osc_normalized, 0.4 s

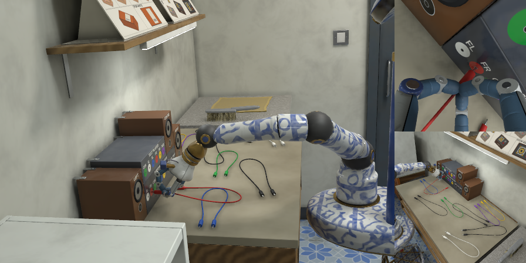R 650 360 54, 64 11 -76, 42 -88 22, 1, tips 0 -9 133, 6 3 130, -7 7 134. Base. Camera 29 1586 687, 35 -89 -30, -94 -34 -8

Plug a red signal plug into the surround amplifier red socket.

[0.018, 0.011, 0.007, 0.000, 0.000, 0.000, 1.00, 0.000, 0.022, -0.013, -0.021, -0.012, -0.019, 0.022, -0.013, -0.022, 0.000, 0.000, 0.000]
